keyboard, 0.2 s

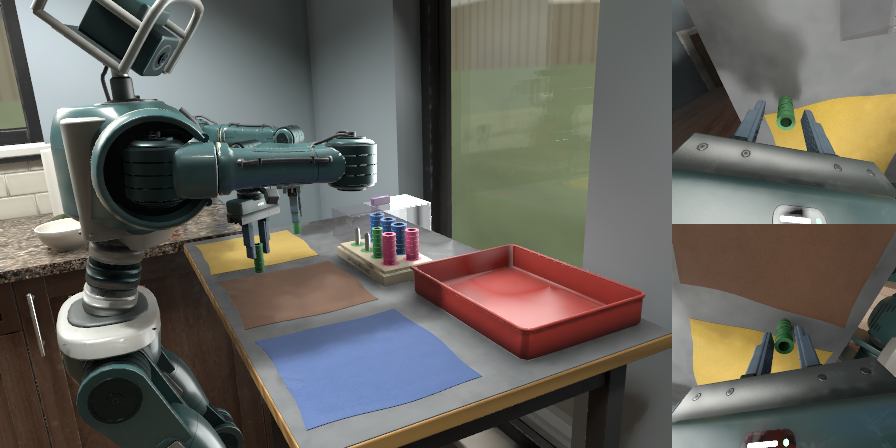R -193 357 1107, 0 100 0, -63 0 -77, 30. L -128 356 1390, 1 100 1, -3 1 -100, 51. Base. Camera 406, -2 27 96, 100 6 0

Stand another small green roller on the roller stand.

R> x3
